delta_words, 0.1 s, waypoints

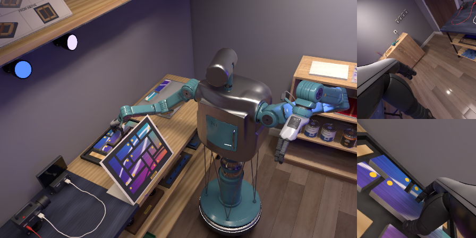R -512 1222 1408, 0 100 0, -88 0 47, 29, tips 15 16 124, 15 76 125, 6 45 63. L 318 760 727, 0 100 0, 61 0 79, 96, tips 15 12 123, 21 -106 124, 4 -106 125. Base. Camera 1271, -6 63 78, 100 9 0

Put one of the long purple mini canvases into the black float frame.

R down 5 close 15t501516497i502483497m500500500 L right 0 tipaway 0 B499500500
